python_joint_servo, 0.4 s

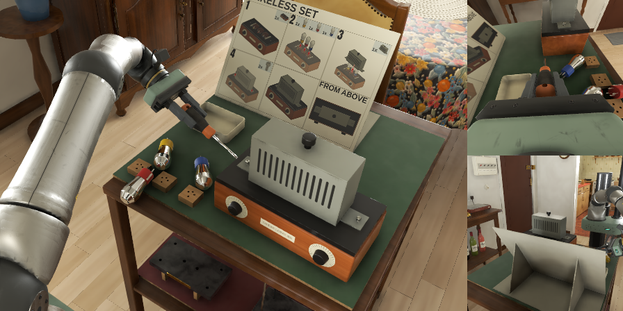R joints -23 70 15 50 -63 104 -46, 649 143 91, -2 -88 -47, -100 3 -1, 32. Torso joints 495. Camera -85 -407 794, 64 38 -67, 54 -84 3
arm.servo_j([-0.399, 1.230, 0.261, 0.872, -1.093, 1.815, -0.794])
arm.gripper.move(0.032)
torso.move(0.495)

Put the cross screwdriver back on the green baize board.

arm.servo_j([-0.408, 1.308, 0.287, 0.797, -1.121, 1.829, -0.784])
arm.gripper.move(0.026)
torso.move(0.494)
